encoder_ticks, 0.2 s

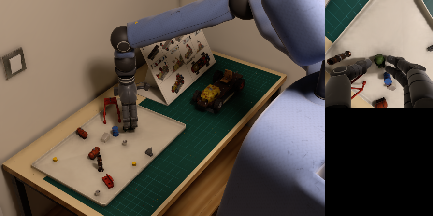R joints 94 21 -115 75 -68 8 -5, 901 -129 47, 0 -1 -100, -87 49 -1, 37, tips 0 -30 176, 15 29 178, -15 29 178. Torso joints 785. Base. Camera -299 648 1151, 63 -50 -59, -62 -78 -1
3115,2288,742,2906,1271,2144,1986,37,0,-30,176,15,29,178,-15,29,178,785,0,0,2048

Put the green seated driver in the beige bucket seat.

3110,2288,741,2904,1277,2139,1985,37,0,-31,176,15,29,178,-15,29,178,785,0,0,2048
